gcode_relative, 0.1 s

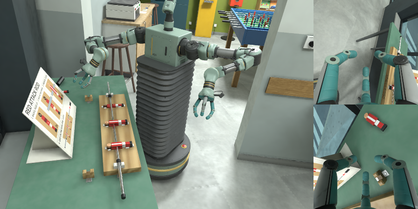R 561 -296 933, 58 -30 -76, -68 35 -65, 49, tips 0 -33 147, 28 16 147, -28 17 147. L 382 503 963, 68 24 -70, 66 23 72, 49, tips 0 32 147, 28 -16 147, -28 -16 147. Base. Camera 1428 936 1695, -69 -49 -53, -60 79 6

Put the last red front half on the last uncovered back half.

T1 G91 G1 X7.1 Y-21.1 Z-3.8 A-0.3 B-0.7 C-0.6 S49.1
T2 G91 G1 X0.0 Y0.0 Z0.0 A0.0 B0.0 C0.0 S49.6
